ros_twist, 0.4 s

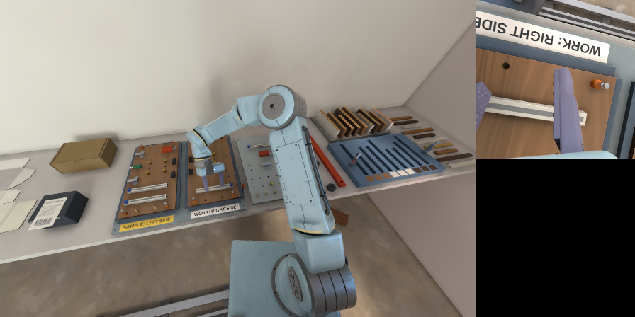R 345 313 93, -64 -14 -76, -53 79 30, 58. Base. Head 2 49. Camera 17 186 655, 65 2 -76, 3 -100 0

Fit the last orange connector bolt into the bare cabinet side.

twist: {linear: {x: 0.041, y: -0.190, z: -0.019}, angular: {x: 0.73, y: -0.64, z: 1.02}}
gripper: {position: 0.058}
cmd_vel: {linear: {x: 0.000, y: 0.000}, angular: {z: 0.000}}
head: {pan: 0.00, tilt: 0.00}
